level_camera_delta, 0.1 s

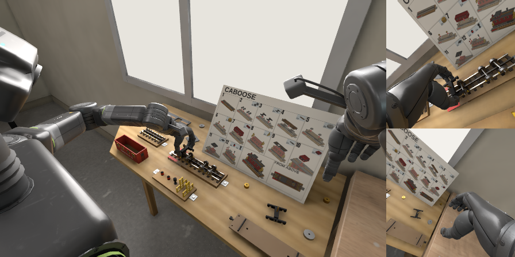R 265 289 286, 0 100 0, 64 0 77, 62, tips 15 9 124, 21 85 126, 4 86 125, -12 86 122, -28 88 109. L -52 520 616, 0 100 0, -65 0 -76, 44, tips 15 -17 124, 24 -76 125, 7 -76 125, -10 -43 56, -22 -42 51. Base. Camera 586, -2 56 82, 100 3 0

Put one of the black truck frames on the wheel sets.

R500500500500500500499t500500500i500500500m500500500r500500500l500500500 L499502499501500501485t501487498i499507499m500507498r500500500l501501501 B500500500
